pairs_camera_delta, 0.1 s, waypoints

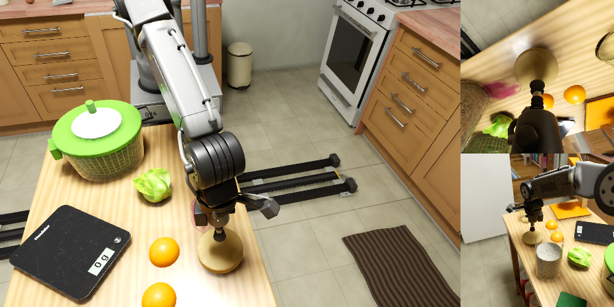R -20 160 571, 2 76 65, 3 65 -76, 40. Camera 587, 1 -70 -71

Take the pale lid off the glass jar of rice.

position x=-1 y=-21 z=-18 rotation rx=-6.8 ry=+1.6 rz=-1.7
